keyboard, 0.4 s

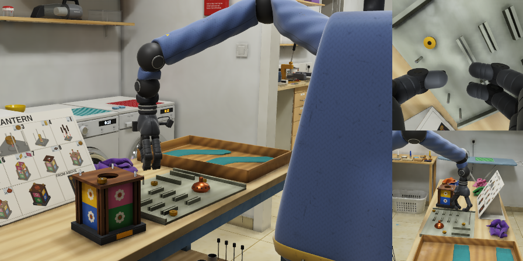R -147 417 1519, 1 100 -1, 32 -1 -95, 26, tips 0 -25 158, 15 24 160, -15 24 160. Camera 506, 0 19 98, 100 -2 0

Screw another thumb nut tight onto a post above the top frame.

> d10 f40 w52 q5 x1
